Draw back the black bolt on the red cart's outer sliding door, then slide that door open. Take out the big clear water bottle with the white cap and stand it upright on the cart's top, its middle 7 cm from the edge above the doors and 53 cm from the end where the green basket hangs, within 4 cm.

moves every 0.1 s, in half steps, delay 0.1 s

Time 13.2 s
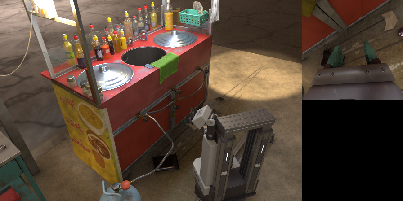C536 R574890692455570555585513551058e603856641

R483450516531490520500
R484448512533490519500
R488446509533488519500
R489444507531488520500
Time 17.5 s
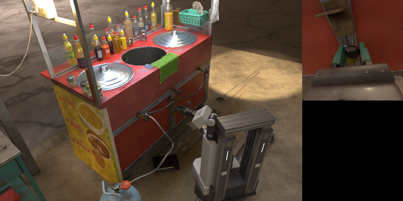C536 R553856705424500565565500576037e597856650

R498500482
R482500473
R466500457
R454500441
R438500424
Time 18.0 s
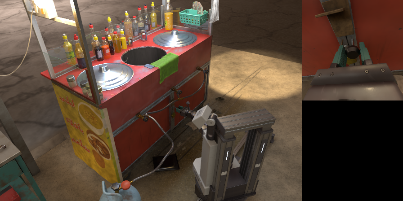C536 R550856702425500566566500575037e594856646

R427500412
R424500407
R424500407
R421500405
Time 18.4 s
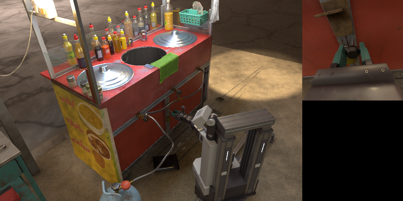C536 R538856688425500566566500575037e584856631

R421500405
R421500405
R421500405
R421500405
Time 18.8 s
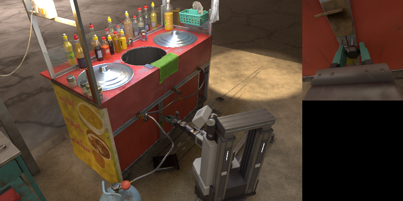C536 R520856667425500567567500575037e573856615

R422500407
R422500407
R421500405
R419500406
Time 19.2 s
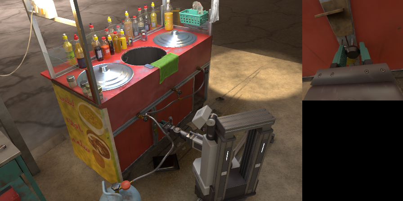C536 R507856651425500567567501575037e561856601

R420500407
R422500409
R420500407
R420500407
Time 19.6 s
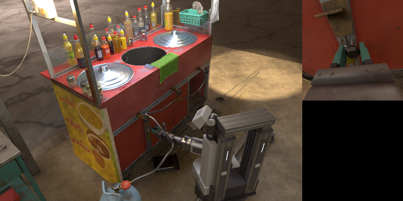C536 R489856630426500567567500574037e548856587

R419500406
R420500409
R418500408
R420500409
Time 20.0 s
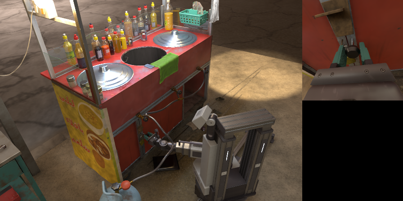C536 R474856611425500567567500575037e534856573

R420500407
R429500420
R440500434
R456500450
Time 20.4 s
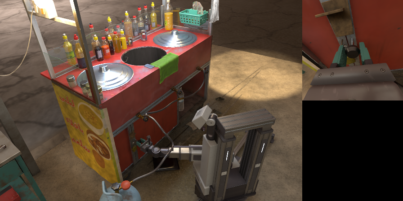C536 R460856596425500567567500575037e520856560

R467500464502494500519
R479500480
hold
R495500497500496500500
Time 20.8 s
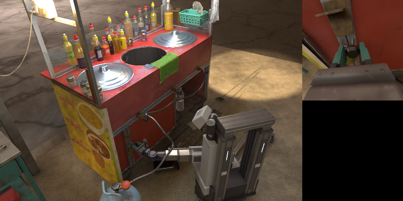C536 R453856586425500566566500575037e514856554

hold
hold
R503500497
R520500481
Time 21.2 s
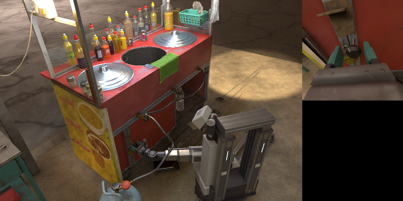C536 R452856586424500565565500576056e514856554

R541500464500498500514
R553500455500490500500
R554500457500480500500
R539500471500470500500
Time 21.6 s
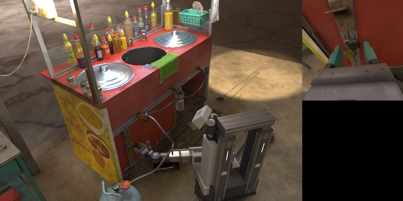C536 R459856580422500563563500578056e522856550

R522500489500466500500
R512500499500464500500
R511500502500464500500
R513500501500464500500
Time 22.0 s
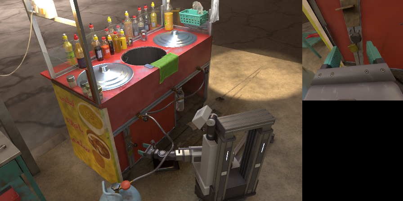C536 R465856576410500543543500590070e534856555

R516500500500464500500
R520500499500464500500
R522504499500466498500
R523520503499472488500
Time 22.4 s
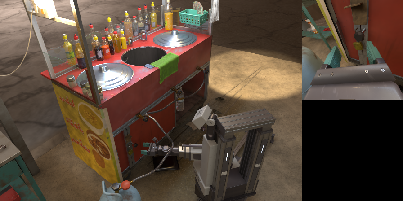C536 R469856576402500518518500598070e541856564

R525540509499480478500
R522546514498490474500
R519542518499496476500
R511526514498500484500
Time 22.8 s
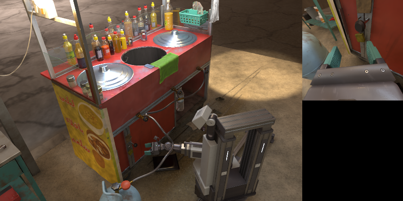C536 R474862578401513502502500600070e546856571

R504512507
hold
hold
hold
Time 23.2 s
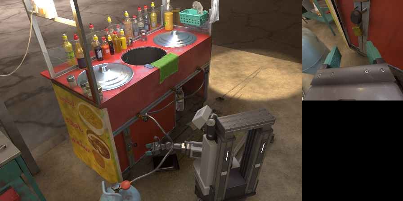C536 R475866579402520502502500600070e547856572

B501498499
B504494498
B508489497
B512484495
B516479493
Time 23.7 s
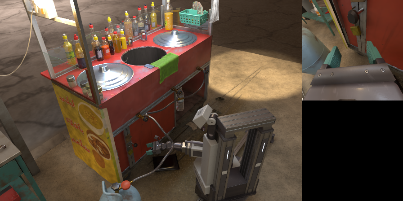C536 R477866582402520502503500600070e549856575

B520474491
B524470490
B527466489
B530462488
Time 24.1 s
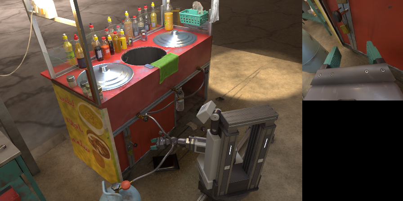C536 R485866594402520505505500600070e559856587

B533460487
B536457485
B539454484
B542452484
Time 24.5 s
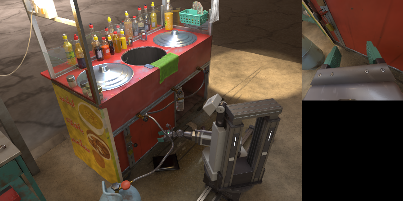C536 R504866620402520509509500600070e575856608

B545450483
B547449482
B548448482
B550448482
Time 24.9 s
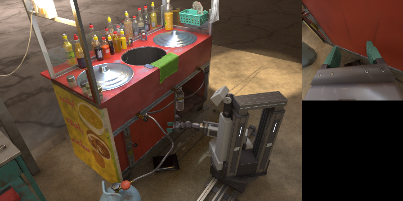C536 R522866646403520513514500599070e596856634

B552449481
B552449481
B552450482
B552452482
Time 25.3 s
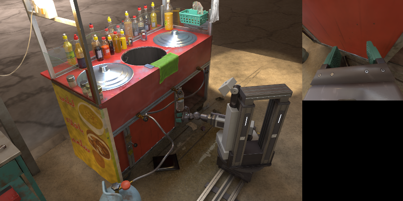C536 R549866682404520519520500598070e619856663

B551454482
B551455483
B550458484
B547461484
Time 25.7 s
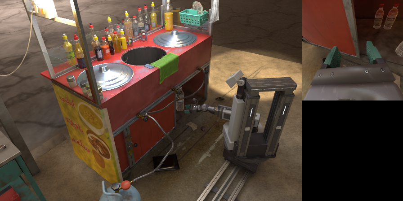C536 R573866713405520525525500597070e642856690

B545464485
B542468487
B538470488
B535473488
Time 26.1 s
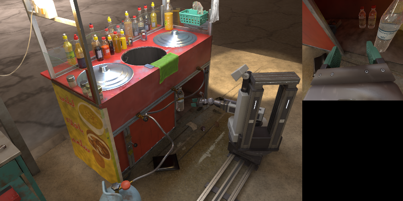C536 R593866739406520529529500596070e660856713

B531477490
B527480491
B522485493
B517488495
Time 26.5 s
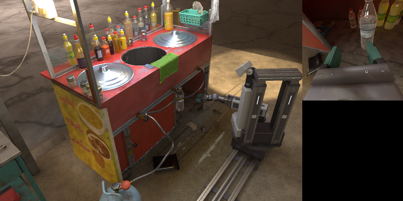C536 R607866757407520532532500595070e674856728

B513491496
B508495498
hold
hold
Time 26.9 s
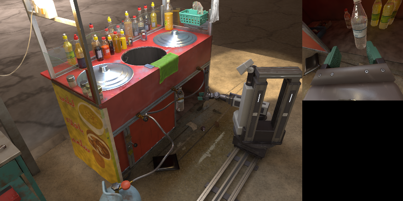C536 R612866764408520533534500594070e679856734

hold
hold
R483492514501498504500
R464484531502496510500
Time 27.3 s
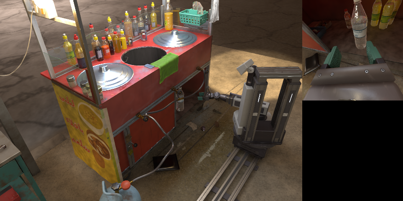C536 R613866764408520533534500594070e679856734

R445476545505496513500
R436472551505496515500
R431472557506498517500
R433472556505500515500
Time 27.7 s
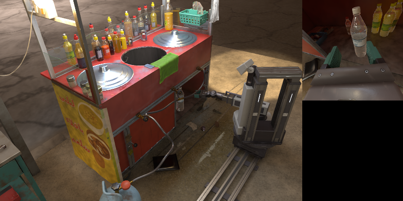C536 R604862771406513531531500595070e669856743

R443476548505500513500
R455482539504500509500
R476490522501500506500
hold
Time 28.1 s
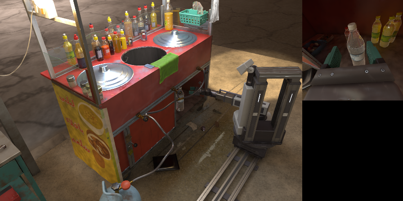C536 R591857782405502530530500595070e656856754

R500498500
hold
R496498499500500500496
R477492505501500504500
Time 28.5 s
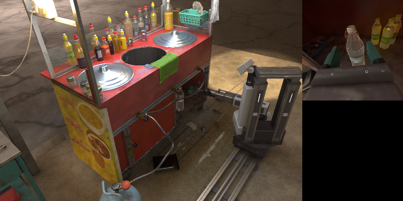C536 R589856784405500530530501595070e655856754

R452486513504500507500
R425482523504500509500
R414482528502500510500
R422486526502500508500
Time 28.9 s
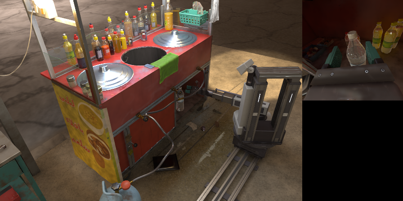C536 R579854786405495530530500595066e646856757

R437490518
R454496514500500502500
R467498509500500502500
R483500506
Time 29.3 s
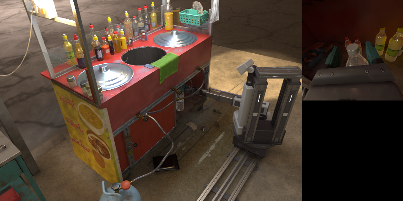C536 R565852791405492530530501595066e632856763

hold
hold
R502500500500500500460
R500500500500500500460
R500500500500500500460
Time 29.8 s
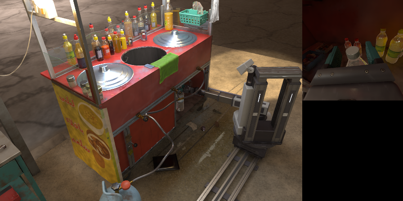C536 R563852791405491530530500595066e630856763

R500500500500500500460
R500500500500500500460
R500500500500500500460
R500500500500500500464
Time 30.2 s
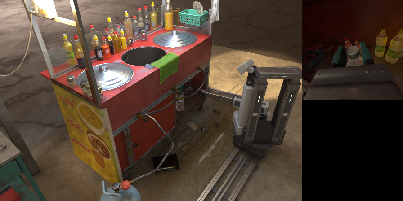C536 R563852791405491530530500595040e630856763

hold
hold
hold
hold
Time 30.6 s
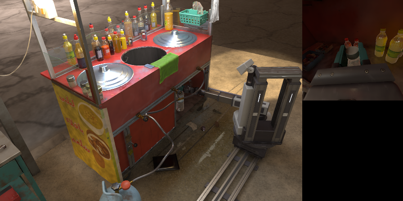C536 R563852791405491530530500595030e630856763

hold
R500500498
hold
hold
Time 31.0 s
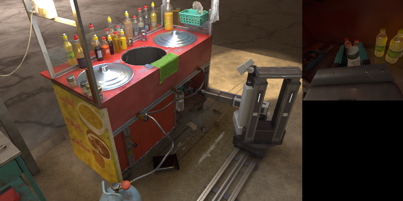C536 R562852791405491530531500595030e630856763

hold
R500496498
R500486498e500486500
R500476500e500478500
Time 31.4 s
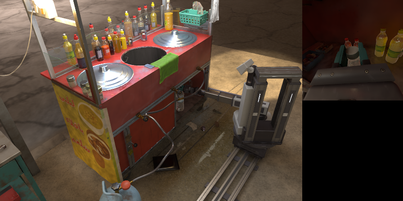C536 R562851791405491530530500595030e630856763

R500476500e500480500
R500484500
hold
hold
